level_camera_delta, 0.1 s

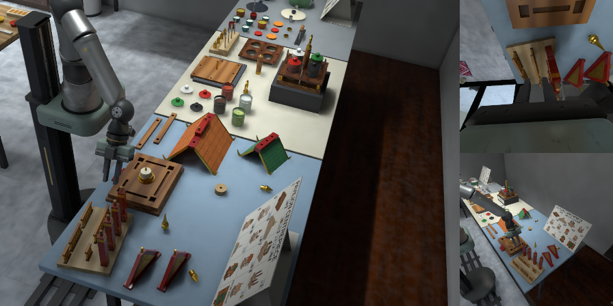R -272 1106 1085, -12 88 -46, 96 0 -26, 24. Base. Camera 2149, 6 66 75, 100 -10 0

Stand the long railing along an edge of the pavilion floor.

R489520481490493503500
